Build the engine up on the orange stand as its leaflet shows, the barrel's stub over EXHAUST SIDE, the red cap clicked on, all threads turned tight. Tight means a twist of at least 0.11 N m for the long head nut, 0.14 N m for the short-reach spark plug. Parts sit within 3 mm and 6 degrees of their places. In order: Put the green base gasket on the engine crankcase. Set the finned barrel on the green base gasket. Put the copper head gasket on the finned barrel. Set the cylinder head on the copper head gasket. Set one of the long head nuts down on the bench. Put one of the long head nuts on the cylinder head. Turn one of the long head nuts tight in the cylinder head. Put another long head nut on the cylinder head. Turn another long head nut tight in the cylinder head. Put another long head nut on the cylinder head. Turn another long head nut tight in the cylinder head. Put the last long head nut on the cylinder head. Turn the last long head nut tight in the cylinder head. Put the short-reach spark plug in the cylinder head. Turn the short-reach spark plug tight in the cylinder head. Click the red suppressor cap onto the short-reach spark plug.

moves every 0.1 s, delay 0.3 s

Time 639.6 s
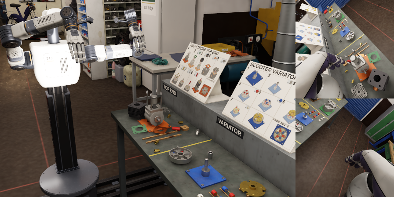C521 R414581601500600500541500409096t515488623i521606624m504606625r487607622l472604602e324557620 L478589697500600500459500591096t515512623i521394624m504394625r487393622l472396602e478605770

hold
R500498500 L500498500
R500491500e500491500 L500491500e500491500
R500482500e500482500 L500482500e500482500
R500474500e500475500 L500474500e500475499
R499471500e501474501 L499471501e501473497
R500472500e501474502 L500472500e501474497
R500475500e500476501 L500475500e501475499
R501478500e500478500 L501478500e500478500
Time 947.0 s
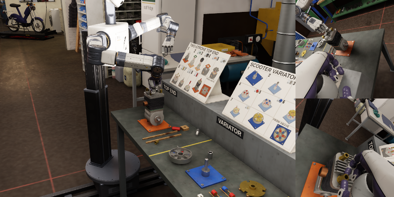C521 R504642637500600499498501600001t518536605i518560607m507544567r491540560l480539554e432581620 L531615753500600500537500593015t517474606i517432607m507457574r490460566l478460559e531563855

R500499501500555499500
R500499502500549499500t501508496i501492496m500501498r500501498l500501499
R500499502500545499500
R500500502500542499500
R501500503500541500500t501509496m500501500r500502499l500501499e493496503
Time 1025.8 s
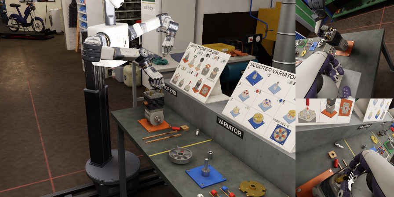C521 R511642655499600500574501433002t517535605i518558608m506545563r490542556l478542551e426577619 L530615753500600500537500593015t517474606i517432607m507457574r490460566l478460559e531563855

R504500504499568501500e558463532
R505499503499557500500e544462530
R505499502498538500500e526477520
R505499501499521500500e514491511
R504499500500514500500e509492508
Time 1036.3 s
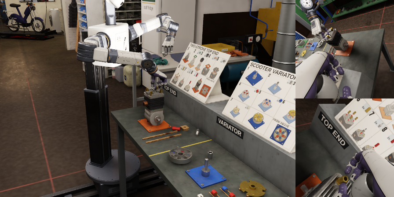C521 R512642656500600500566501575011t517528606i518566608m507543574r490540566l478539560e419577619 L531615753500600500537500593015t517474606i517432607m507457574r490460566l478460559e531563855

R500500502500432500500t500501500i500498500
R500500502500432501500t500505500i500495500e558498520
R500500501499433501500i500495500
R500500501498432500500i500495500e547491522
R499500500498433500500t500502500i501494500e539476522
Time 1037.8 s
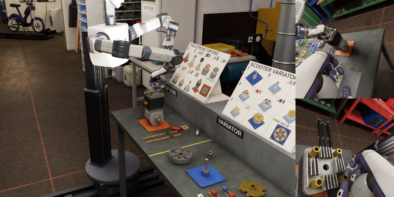C521 R511642658500600501402499522001t518535605i518559608m507543571r490540563l479540557e463577633 L530615753500600500537500593015t517474606i517432607m507457574r490460566l478460559e531563855

R502501497500568500500m500500497l500501498
R501501497500569500500e449501478
R501501497500568500500m500500497r500501498l500501498
R500501497500569500500e440495483
R499501498500566499500
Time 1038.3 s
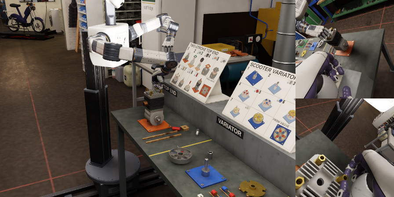C521 R512642657500600500455500589001t518535605i518558608m507544566r491540559l479540553e452578626 L531615753500600500537500593015t517474606i517432607m507457574r490460566l478460559e531563855

R499501499500560499500i502491495m500501499r499501499l500501499
R499501500500554499500e460486497
R499501501500549500500
R498501501500543500500r500502499
R498501502501539499500
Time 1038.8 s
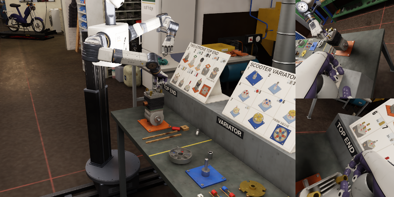C521 R512642656500600499556501583002t517534605i518558608m507544563r490541557l478541551e426577619 L531615753500600500537500593015t517474606i517432607m507457574r490460566l478460559e531563855

R499501503500537499500e487502499
R499501504500538500500e492513498
R499501503500540500500e498517498
R500501503500542499500
R500501504500544499500
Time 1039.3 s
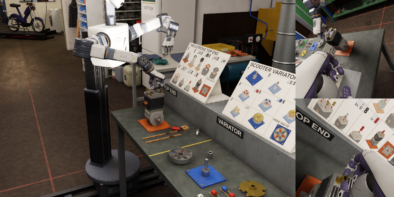C521 R512642655499600499596501528002t516534605i519558608m507545563r490543556l478542551e415572619 L531615753500600500537500593015t517474606i517432607m507457574r490460566l478460559e531563855

R500501504500549499500
R501501504500555500500t503508496
R501501504500561500500e560496508
R502500505499564500500e569496514
R503500505499566500500e568500518
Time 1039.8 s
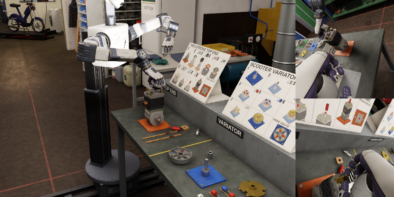C521 R511642655500600500590500456002t516534605i519558608m507545563r490543556l478542551e420577619 L530615753500600500537500593015t517474606i517432607m507457574r490460566l478460559e531563855

R504501505499567500500e566497524
R504501504499568500500e560478529
R504500503499563501500t503509496i501490495e550463531
R503499502499546501500t501507497i501490495e533468524
R502499502499527500500e518481515
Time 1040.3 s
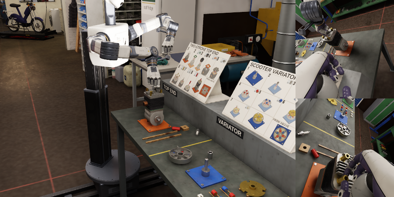C521 R510642656500600501504501400001t517535605i519558608m507545563r490543556l478542551e448577625 L530615753500600500537500593015t517474606i517432607m507457574r490460566l478460559e531563855

R502500502500515499500i502489494e510489509
R502500502500513499500e508491508
R502500502500513500500
R502500502499513500500
R501500502500512500500
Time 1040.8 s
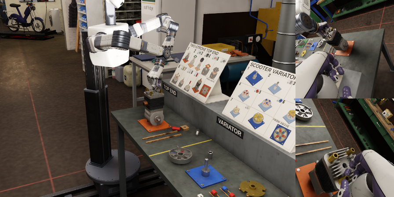C521 R511642656500600500448500415000t517536605i518558608m507545563r490543555l478542551e463565634 L531615753500600500537500593015t517474606i517432607m507457574r490460566l478460559e531563855

R501501505500511500500e508486510
R501501505500512500500e516454529
R501500503500513499500e518445537
R501499502499505499500t501505498i501492497
R501500502500480499500t500501500i500498500e494494498
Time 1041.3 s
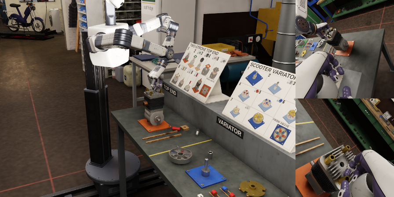C521 R511642656499600501432500427001t516535605i518558608m507545563r490543555l478542551e465564636 L531615753500600500537500593015t517474606i517432607m507457574r490460566l478460559e531563855

R500500501500454499500t500498500i500501500e481511479
R500501500500440499500t500496500i500502499e471518469
R500500500500436499500t500493500i500506499m500500501r500499501l500500501e463524465
R502499499500436499500t500495501i499506499m500499505r500498505l501499504e455521465
R504498497500436498500t501497501m500500506r500498507l501497505e445519466
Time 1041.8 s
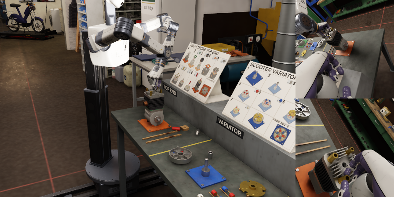C521 R511642657499600501456500410003t516534605i518560609m507545563r490543556l478542551e466551642 L531615753500600500537500593015t517474606i517432607m507457574r490460566l478460559e531563855

R502501498500437499500i500501500m500500506r500499507l501498505e440523469
R500500499500437499500m500500506l500500503
R499499500500437499500r500500503l501500504
R499499500500440499500m500500503
R501500500500446498500r500500502l500500502
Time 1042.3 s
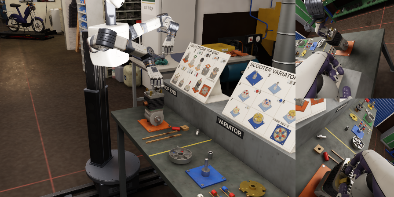C521 R512642656499600500556501417011t517529606i517566608m507544570r490541563l478539556e444562626 L531615753500600500537500593015t517474606i517432607m507457574r490460566l478460559e531563855

R502500500501454499500l500500501e468502497
R501500500501458499500m499500501
R501499500501462499500
R501499500501465499500m500500501e493504499
R501499499501467499500e498515498
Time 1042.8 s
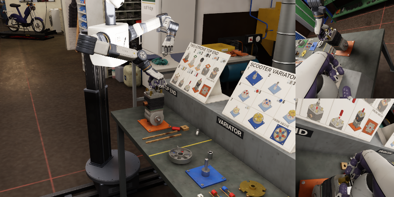C521 R512642656499600499600501492011t517529606i518566608m507544573r490541566l479539560e420567620 L531615753500600500537500593015t517474606i517432607m507457574r490460566l478460559e531563855

R501500499501470499500e499520497
R501500500501481500500
R500500500500492500500
hold
hold
